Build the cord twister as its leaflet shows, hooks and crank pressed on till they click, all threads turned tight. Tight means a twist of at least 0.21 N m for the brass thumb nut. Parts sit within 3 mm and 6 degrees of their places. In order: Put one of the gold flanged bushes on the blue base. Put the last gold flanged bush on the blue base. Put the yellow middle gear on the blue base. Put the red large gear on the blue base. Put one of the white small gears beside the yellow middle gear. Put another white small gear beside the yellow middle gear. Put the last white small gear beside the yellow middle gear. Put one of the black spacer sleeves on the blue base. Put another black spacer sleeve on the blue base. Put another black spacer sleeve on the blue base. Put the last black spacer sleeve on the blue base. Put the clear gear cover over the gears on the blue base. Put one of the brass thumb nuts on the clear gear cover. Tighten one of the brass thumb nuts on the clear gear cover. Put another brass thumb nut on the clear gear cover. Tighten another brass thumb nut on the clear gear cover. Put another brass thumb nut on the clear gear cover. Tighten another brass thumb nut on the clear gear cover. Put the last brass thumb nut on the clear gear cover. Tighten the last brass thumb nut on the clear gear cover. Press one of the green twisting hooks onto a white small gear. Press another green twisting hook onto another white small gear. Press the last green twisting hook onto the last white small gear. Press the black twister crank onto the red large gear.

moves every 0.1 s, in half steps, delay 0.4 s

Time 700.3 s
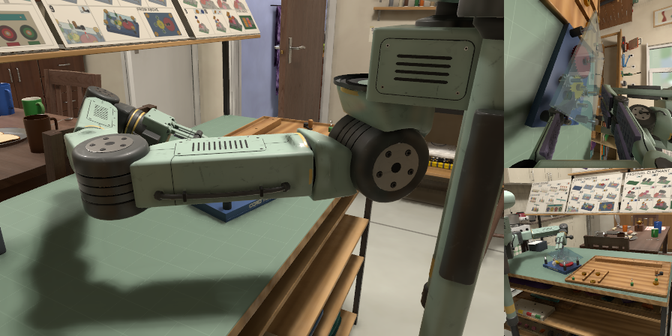C521 R474573452590543496542410484044e454551371

R494500501
hold
hold
hold
hold
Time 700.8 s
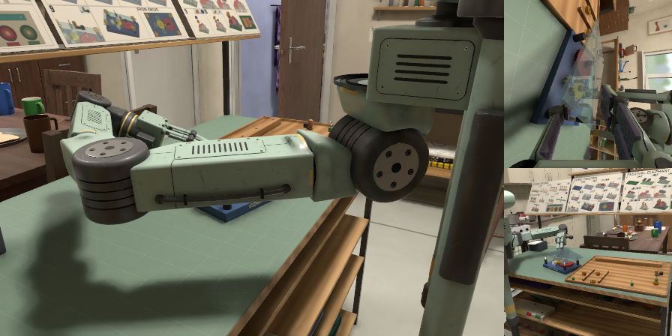C521 R471573452592540500540409486044e454552371

R492500501500496497500
R482502501500492497500
R477502500500490497500
R478502499500488497500
R478502499500488497500
R477502500500488497500
R479500501502490497500
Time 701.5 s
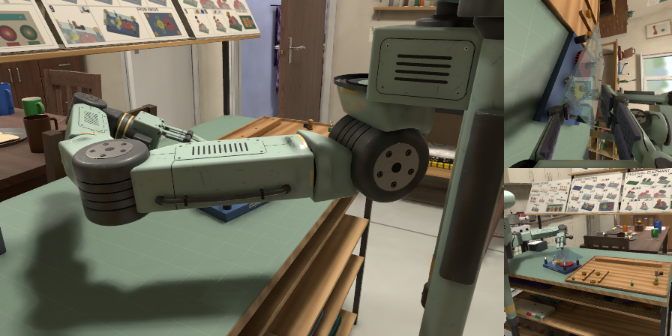C521 R468573452592539504539409488044e454553370

R477500500502490497500
R477502500500490497500
R477502500500488497500
R478502499500488497500
R478500499500490497500
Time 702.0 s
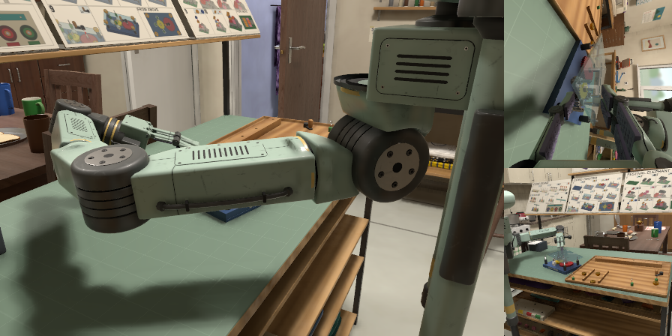C521 R463574452592536513537408491044e455554368

R484500501500492497500
R492500501e502492494
R496502499500498500500e501492496
hold
hold
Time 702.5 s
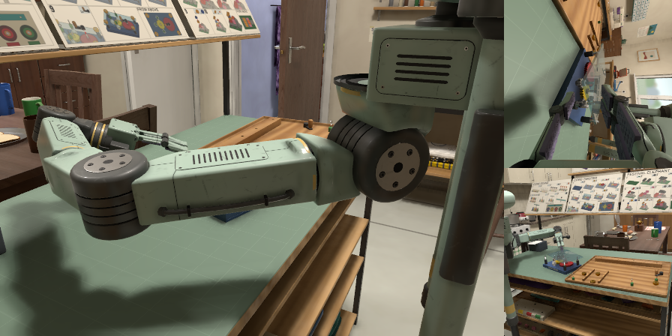C521 R457574452592534522535407495044e455555366

hold
hold
R503502490500492493480
R503504477499484484500
R500506470500480480500
R502508471500480480500
